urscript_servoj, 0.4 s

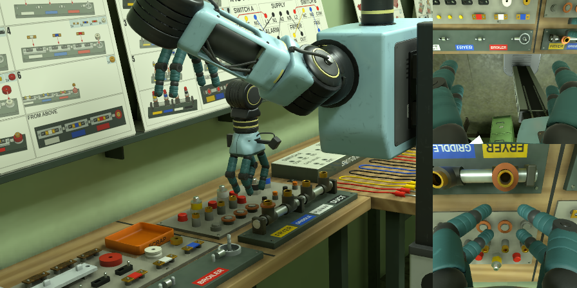R joints 77 29 -92 106 77 -85 -13, 407 -56 105, -1 0 -100, -1 100 0, 30, tips 19 -24 131, 19 23 131, -19 23 131, -19 -23 131. L joints 142 56 -110 118 -54 98 -30, 359 203 388, 0 0 -100, 0 -100 0, 112, tips 19 66 131, 19 -66 131, -19 -66 131, -19 66 131. Torso joints 736. Base. Camera -544 1279 597, 60 -77 -23, -79 -60 -5
servoj([1.3426, 0.5146, -1.6052, 1.8582, 1.3435, -1.4894, -0.2229]) # right
rq_move(185) # right
set_thumb([0.019, -0.024, 0.131]) # right
set_index([0.019, 0.023, 0.131]) # right
set_middle([-0.019, 0.023, 0.131]) # right
set_ring([-0.019, -0.023, 0.131]) # right
servoj([2.4829, 0.9750, -1.9254, 2.0605, -0.9446, 1.7162, -0.5282]) # left
rq_move(0) # left
set_thumb([0.019, 0.066, 0.131]) # left
set_index([0.019, -0.066, 0.131]) # left
set_middle([-0.019, -0.066, 0.131]) # left
set_ring([-0.019, 0.066, 0.131]) # left
set_torso([0.736])
set_base([0.000, 0.000, 0.0000])

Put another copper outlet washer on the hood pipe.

servoj([1.2789, 0.3964, -1.6425, 1.5044, 1.3092, -1.3729, -0.4354]) # right
rq_move(186) # right
set_thumb([0.019, -0.023, 0.131]) # right
set_middle([-0.019, 0.023, 0.132]) # right
servoj([2.4839, 0.9762, -1.9248, 2.0626, -0.9435, 1.7164, -0.5268]) # left
set_base([0.000, 0.000, 0.0004])
